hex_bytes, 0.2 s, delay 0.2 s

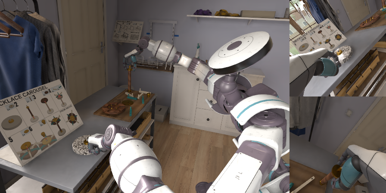R -107 437 1700, -1 100 0, -89 -1 46, 35, tips 21 19 153, 22 95 154, 8 54 92. L -195 631 797, -17 98 13, 77 21 -61, 0, tips 45 -96 117, 40 -136 149, 7 -49 81. Base. Camera 1469, 1 37 93, 100 -4 0

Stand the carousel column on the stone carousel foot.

800800800800800800A9F8008008008008008008008008007FF809828800800800FFF800800800800800800800800800800800800
